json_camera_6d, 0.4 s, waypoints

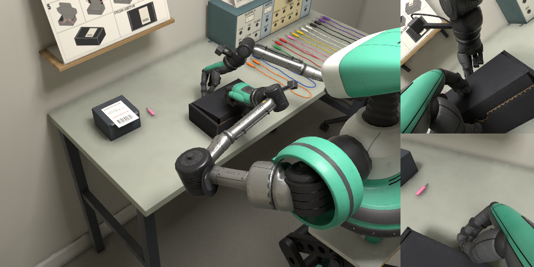R 22 -138 1551, -25 93 26, -67 -36 65, 0, tips 15 42 124, 24 50 125, 7 50 125, -10 41 60, -21 41 55. L 123 -90 1442, -22 49 84, 59 76 -29, 53, tips 15 -13 125, 24 -81 125, 6 -82 125, -10 -41 65, -22 -39 59. Base. Camera 1862, 0 -73 -68
{"right": {"position": [0.022, -0.138, 1.551], "rotation": [-0.698, 0.012, -0.716, -0.672, -0.358, 0.649], "gripper": 0.000, "thumb": [0.015, 0.042, 0.124], "index": [0.024, 0.050, 0.125], "middle": [0.007, 0.050, 0.125], "ring": [-0.010, 0.041, 0.060], "little": [-0.021, 0.041, 0.055]}, "left": {"position": [0.123, -0.090, 1.442], "rotation": [0.777, -0.433, 0.457, 0.589, 0.756, -0.286], "gripper": 0.053, "thumb": [0.015, -0.013, 0.125], "index": [0.024, -0.081, 0.125], "middle": [0.006, -0.082, 0.125], "ring": [-0.010, -0.041, 0.065], "little": [-0.022, -0.039, 0.059]}, "base": [0.000, 0.000, 0.000]}

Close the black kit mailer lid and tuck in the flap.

{"right": {"position": [0.022, -0.150, 1.553], "rotation": [-0.698, 0.012, -0.716, -0.671, -0.359, 0.648], "gripper": 0.000, "thumb": [0.015, 0.044, 0.123], "index": [0.023, 0.047, 0.124], "middle": [0.006, 0.048, 0.124], "ring": [-0.010, 0.041, 0.060], "little": [-0.021, 0.040, 0.055]}, "left": {"position": [0.126, -0.072, 1.456], "rotation": [0.776, -0.432, 0.459, 0.591, 0.752, -0.291], "gripper": 0.056, "thumb": [0.015, -0.012, 0.125], "index": [0.024, -0.082, 0.125], "middle": [0.006, -0.085, 0.125], "ring": [-0.010, -0.041, 0.065], "little": [-0.021, -0.039, 0.059]}, "base": [0.000, 0.000, 0.000]}
